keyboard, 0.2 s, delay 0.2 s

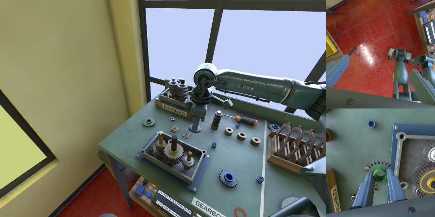R 126 384 390, 0 100 1, -28 1 -96, 24. L -445 222 60, 0 100 -1, 94 0 34, 110. Base. Head -20 38. Camera 492, 0 61 79, 100 0 0

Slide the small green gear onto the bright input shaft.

R> a34 r26 s17 x24
